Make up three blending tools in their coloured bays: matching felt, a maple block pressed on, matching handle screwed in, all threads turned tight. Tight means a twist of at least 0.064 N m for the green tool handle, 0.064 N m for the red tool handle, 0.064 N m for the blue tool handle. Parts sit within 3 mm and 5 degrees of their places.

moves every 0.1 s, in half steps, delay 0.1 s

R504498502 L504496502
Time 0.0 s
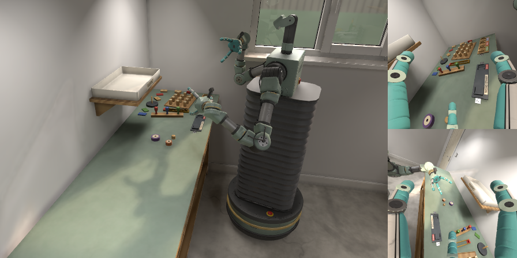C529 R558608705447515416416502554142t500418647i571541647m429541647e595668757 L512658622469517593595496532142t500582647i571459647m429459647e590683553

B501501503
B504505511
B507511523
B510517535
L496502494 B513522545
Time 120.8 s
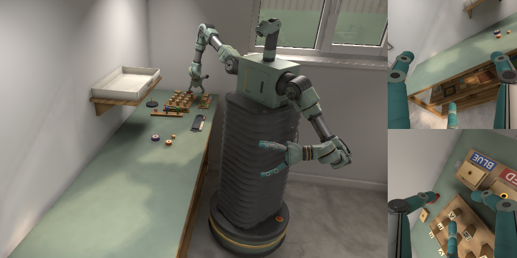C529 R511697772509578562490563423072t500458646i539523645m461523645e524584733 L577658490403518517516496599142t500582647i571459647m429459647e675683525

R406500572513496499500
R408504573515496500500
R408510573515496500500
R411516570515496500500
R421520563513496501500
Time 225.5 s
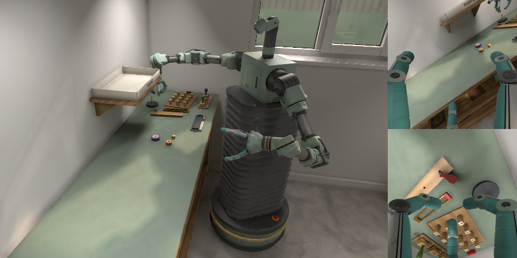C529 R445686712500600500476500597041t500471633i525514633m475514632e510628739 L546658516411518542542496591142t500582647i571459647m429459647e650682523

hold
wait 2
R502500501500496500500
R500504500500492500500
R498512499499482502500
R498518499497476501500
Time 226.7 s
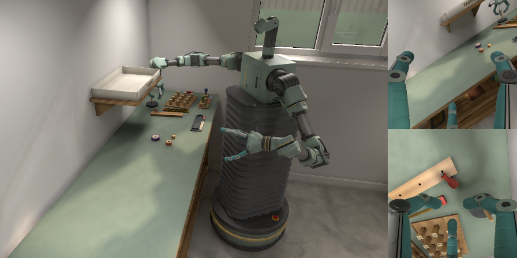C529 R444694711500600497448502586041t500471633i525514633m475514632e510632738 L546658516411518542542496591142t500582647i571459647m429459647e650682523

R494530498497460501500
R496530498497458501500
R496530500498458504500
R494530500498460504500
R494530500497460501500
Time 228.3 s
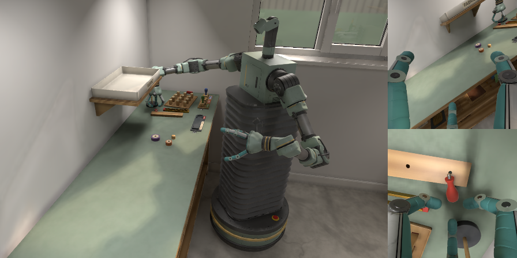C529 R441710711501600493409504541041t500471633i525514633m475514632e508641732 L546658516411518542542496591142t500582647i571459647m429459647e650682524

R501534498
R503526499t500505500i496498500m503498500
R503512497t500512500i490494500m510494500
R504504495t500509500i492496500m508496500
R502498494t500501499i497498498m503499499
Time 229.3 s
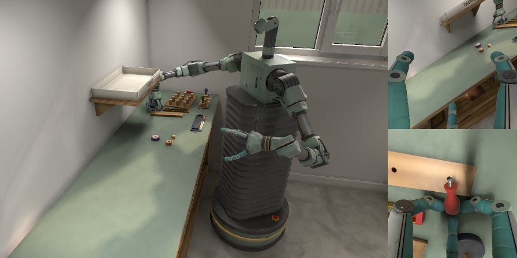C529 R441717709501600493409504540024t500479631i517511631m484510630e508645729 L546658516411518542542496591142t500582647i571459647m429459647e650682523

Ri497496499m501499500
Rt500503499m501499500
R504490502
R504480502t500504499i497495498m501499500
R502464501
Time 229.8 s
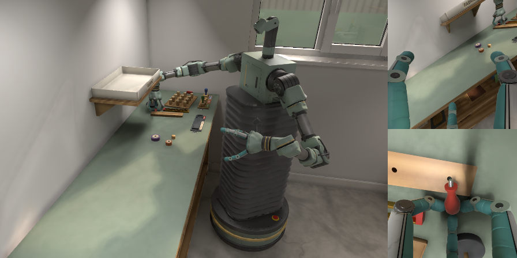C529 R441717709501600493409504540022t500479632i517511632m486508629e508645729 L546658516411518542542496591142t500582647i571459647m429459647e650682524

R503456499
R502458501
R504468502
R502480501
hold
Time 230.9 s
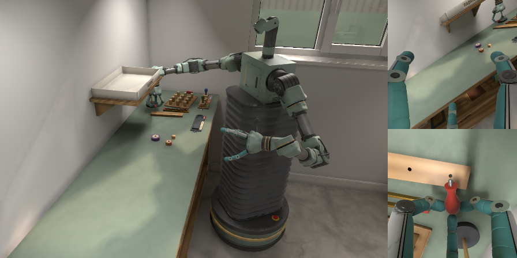C529 R441708709501600493409504540021t500480632i517511632m487507629e508641732 L546658516411518542542496591142t500582647i571459647m429459647e650682523

R557494497i497493498
R580492496498502499500
R598492492
R603492486498504499500
R605492476504502500500
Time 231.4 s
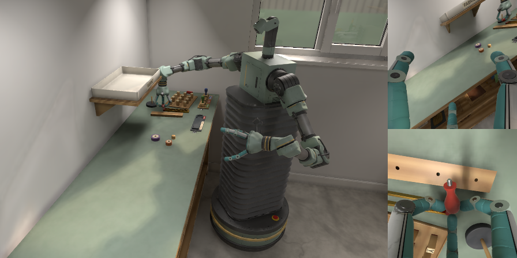C529 R456707708501600493409503541021t500480632i518511633m487507629e516639743 L546658516411518542542496591142t500582647i571459647m429459647e650682524

R602494466509502499500
R598496456517502500500
R590498444523504501500
R579498428532504502500
R564500416536504502500
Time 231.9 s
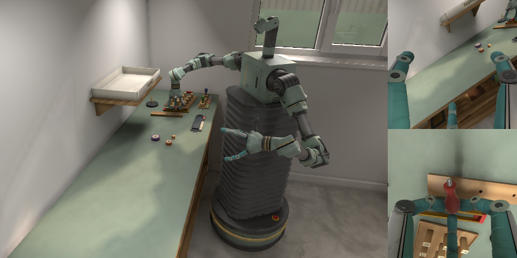C529 R478707699499600505410497543021t500480632i518511633m487507629e523636750 L546658516411518542542496591142t500582647i571459647m429459647e650682523

R541502404538504502500
R520506398538504502500
R499506396537504504500
R482508400535502505500
R473510413528502505500
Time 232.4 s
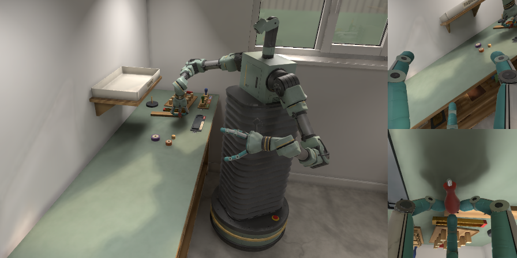C529 R484708678497594534411482542021t500480632i518511633m487507629e506641728 L546658516411518542542496591142t500582647i571459647m429459647e650682523

R472512430521502502500
R479516457513502501500
R488520478
R496524494502500501500
R500522500
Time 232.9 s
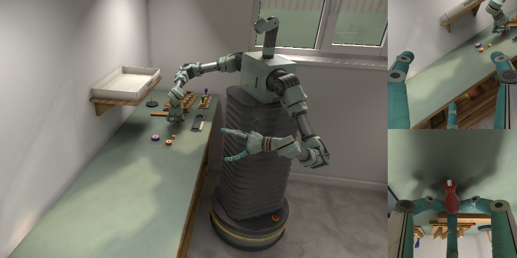C529 R478712665496589546412475540021t500480632i518511633m487507629e496642705 L546658515411517542542496591142t500582647i571459647m429459647e650682524

R502516501499500502500
R502510501
R502504501
hold
hold
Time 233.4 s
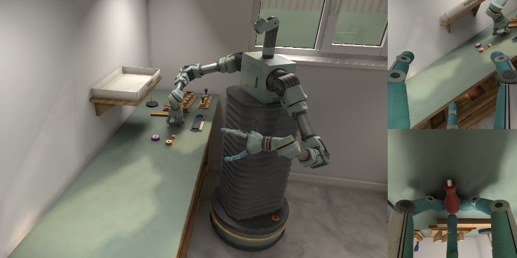C529 R478715665495589546412475540021t500480632i518511633m487507629e497645704 L546658516411517542542496591142t500582647i571459647m429459647e650682524

hold
R501498503
R500500504
hold
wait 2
Rt500503499i497495497
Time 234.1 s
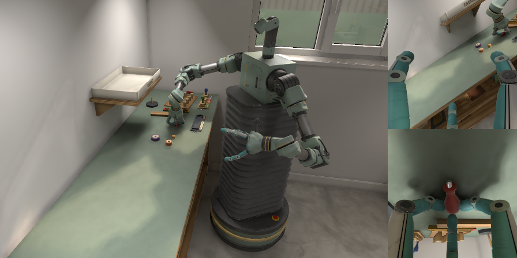C529 R478715665495589546412475540021t500480632i518511633m487507629e497645704 L546658516411517542542496591142t500582647i571459647m429459647e650682523

R501498503t500501500i499498499
R501490503t500499500i501500500m499500500
R501480503t500498500i502501500m498501500
R501466503498500499500t500497499i503501500m497502500
R501454503496498498500t500496500i504502500m496503500
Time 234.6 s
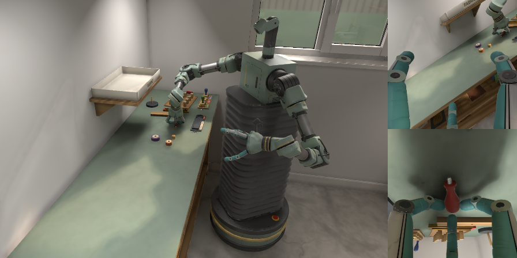C529 R478714665495589546412475540025t500478633i520512633m485508629e497644705 L546658516411517542542496591142t500582647i571459647m429459647e650682524

R502450501489492495500t500492500i506504500m491506502
R503456499481486492500t500494500m491505502e507488535
R503468499474480489500m493504502e516508545
R500478500470476488500i501500500m496502502e523520550
R501486498468474489500
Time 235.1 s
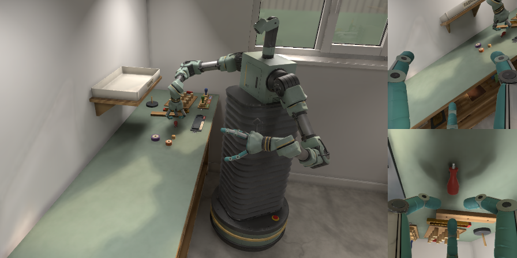C529 R478705665496594534407484534042t500470632i526515633m476514631e497640711 L546658515411517542542496591142t500582647i571459647m429459647e650682524

R501488498467474491500
R501492498467474491500
R501492498466474493500
R501494498465474495500
R501494498465474496500
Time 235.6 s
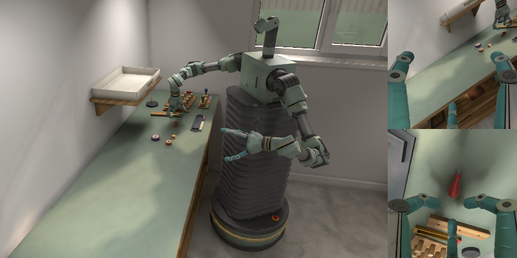C529 R478703663499600508401498517043t500470632i526515633m474515633e504644723 L546658516411517542542496591142t500582647i571459647m429459647e650682524

R501494498465472496500
R501494498466472499500
R501496498465472501500
R502498496464474503500
R502498496464474503500
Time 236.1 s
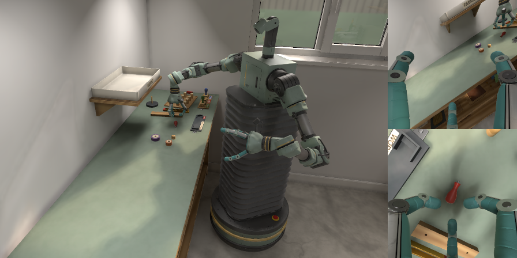C529 R478703662502598481400501495043t500470632i526515633m474515633e511648733 L546658516411517542542496591142t500582647i571459647m429459647e650682524

R502498496465474505500
R501498498465474505500e534524527
R503500499465476507500
R503502499464476509500
R501502498463476511500
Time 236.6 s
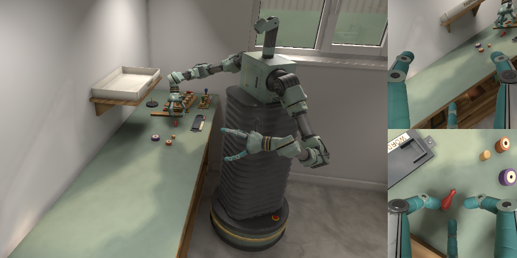C529 R479703660505589455403494476043t500470632i526515633m474515633e519653740 L546658516411518542542496591142t500582647i571459647m429459647e650682523

R501502498465478512500
R502502496465478512500
R502504496464478514500
R502506496464480515500
R501510498465482516500
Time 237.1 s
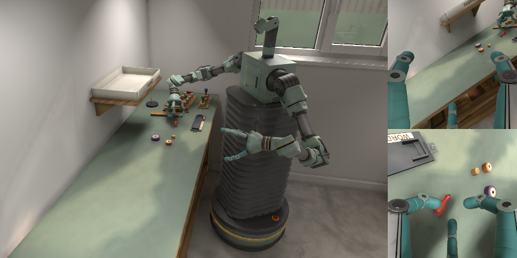C529 R479703658508574433410477463043t500470632i526515633m474515633e526658743 L546658516411518542542496591142t500582647i571459647m429459647e650682523

R501512498468484515500
R501512498474488511500
R502510496482492508500
R503506499491496505500
R503502499497498503500
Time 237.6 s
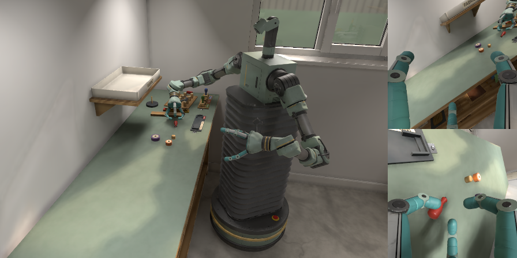C529 R479706657510559420417461461043t500470632i526515633m474515633e532666742 L546658516411518542542496591142t500582647i571459647m429459647e650682523

hold
R502496501
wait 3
R503498499
hold
R503496499
R503496499
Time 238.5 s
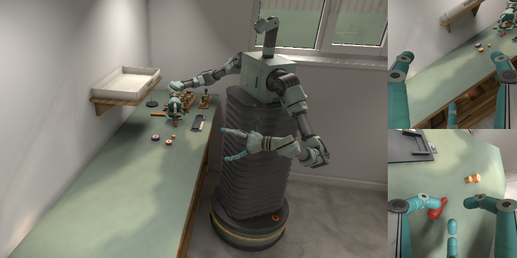C529 R479706657510559420417460461043t500470632i526515633m474515633e532666742 L546658516411518542542496591142t500582647i571459647m429459647e650682523

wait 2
R504506500
R504518500500502500500
R506530500
R506534500
R504530502
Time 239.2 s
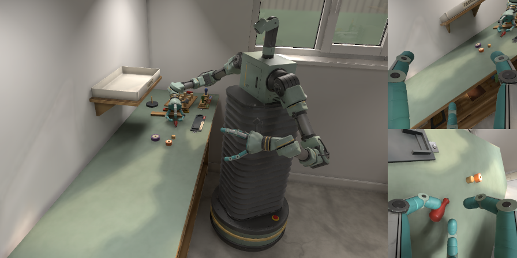C529 R479709656509558419417460461043t500470632i526515633m474515633e533668742 L546658516411518542542496591142t500582647i571459647m429459647e650682523

R502520501t500502500i496498499m504498500
R501512503t500510500i489494499m511494500
R503506503t500512500
R503504503t500502500i499499499m501499499
R500504504t500501499i498499498m502498497
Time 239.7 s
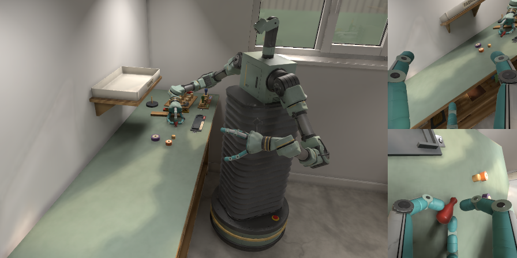C529 R480714657509558419417460461026t500478633i518510632m482511633e534670740 L546658516411518542542496591142t500582647i571459647m429459647e650682523

Rt500502497i498499497m503497496
R501502503t500501499i498499499m503497498
Rt500501499i498499499
hold
Rt500504499i498498499m504496498
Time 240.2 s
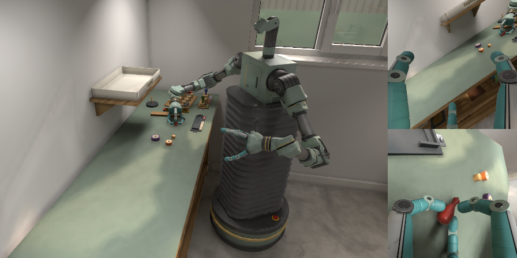C529 R480714657509558419417460462024t500478631i516509630m483511631e534670740 L546658516411517542542496591142t500582647i571459647m429459647e650682523

R501498503m504496499
R501492503
R501482503
R502462501
R502444501
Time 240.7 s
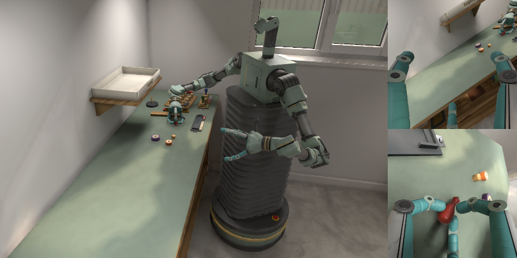C529 R480713657509559420417460462022t500479632i514508629m483511632e534670741 L546658516411518542542496591142t500582647i571459647m429459647e650682523

R502428501
R502422501
R502430501
R504446502i499500500m503495497
R502468501
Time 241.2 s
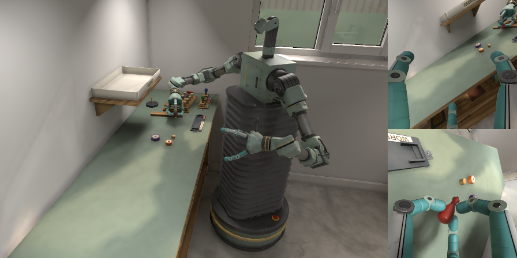C529 R480698657509559420417460462022t500479632i514508629m483511632e532662745 L546658516411518542542496591142t500582647i571459647m429459647e650682523

hold
hold
hold
B500500499
Rt500504498m502494498 B497504492
B493511479
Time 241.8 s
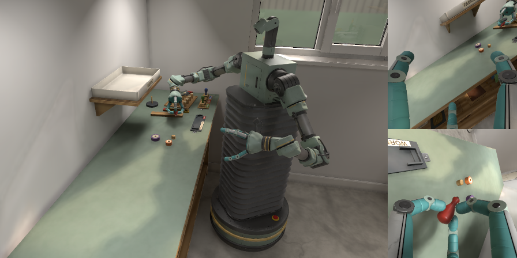C529 R480695657509559419417460462021t500479632i513507629m484511632e531660746 L545658516411518543542496590142t500582647i571459647m429459647e650682523

B488519464
B483525451
B479531440
R505494498499502502500 B477536431
B477539426
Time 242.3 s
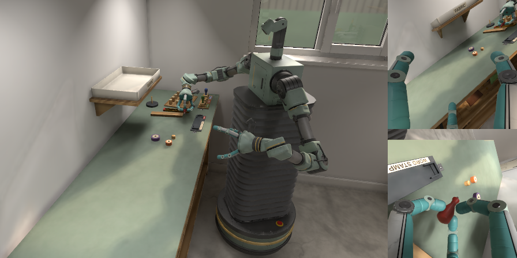C529 R497695670496559419412460476022t500479632i513508629m483511633e557660749 L539658519419518556557496582142t500582647i571459647m429459647e644682512

R501498498 B476539425
B477538427
B478536432
B481531440
B484525451
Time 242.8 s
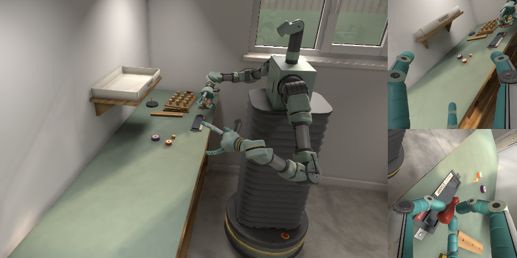C529 R527695682474558423409459500022t500479632i513508629m483511633e606661743 L528658526437517575576496565142t500582647i571459647m429459647e627682491

B488518465
B493510480
hold
hold
hold
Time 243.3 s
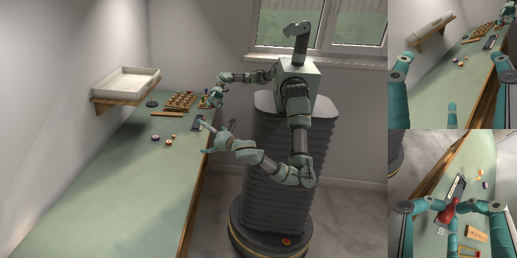C529 R537695685467558426409459509022t500479632i513508629m483511633e626661736 L524658529444517581582496558142t500582647i571459647m429459647e618682484

hold
hold
hold
hold
hold
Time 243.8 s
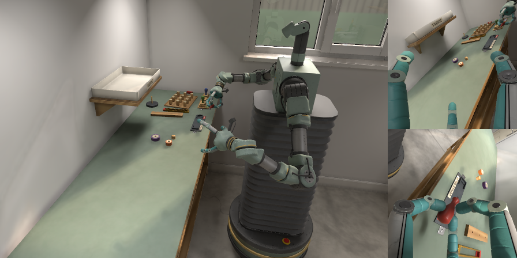C529 R537695685467558426409459508022t500479632i513508629m483511633e626660737 L525658529444517581581496558142t500582647i571459647m429459647e619682485

hold
R502490505503500503500
R501482507505500509500
R502474516511498515500
R502470522515498521500
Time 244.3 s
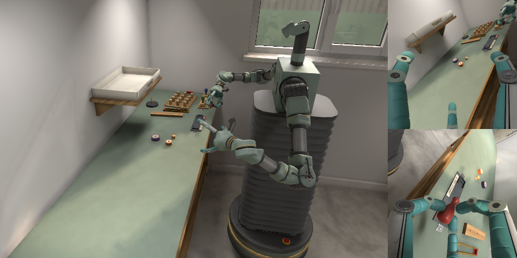C529 R537694686465559427410456508022t500479632i513508629m483511633e627660737 L524658529444518581581496558142t500582647i571459647m429459647e619682485

R500468532522496526500
R498470536525496529500
R497474540528494531500
R497478540530494532500
R499482540533494531500
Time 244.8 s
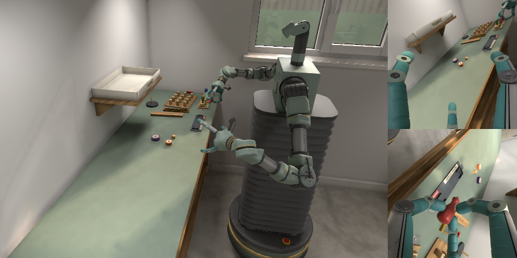C529 R536688694455563437422438495022t500479632i513508629m483511633e632655740 L525658529444518581581496558142t500582647i571459647m429459647e619682485

R499484540534494529500
R498486542534494527500
R498488542537494526500
R498488542538492524500
R498490542538492522500
